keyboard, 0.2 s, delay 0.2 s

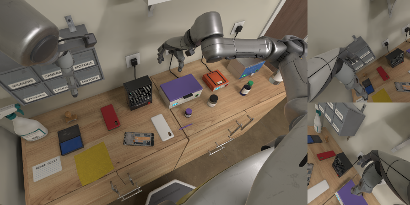R 81 522 536, 0 100 -2, -78 2 63, 77, tips 11 7 135, 25 100 136, 6 100 135, -11 44 70. L -216 358 322, 0 100 0, 43 0 -90, 104, tips 9 10 133, 25 -112 135, 6 -113 135, -11 -113 131. Camera 882, 2 84 55, 100 -2 0

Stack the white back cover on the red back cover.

R> a1 f39 s24 k1 q12 z10
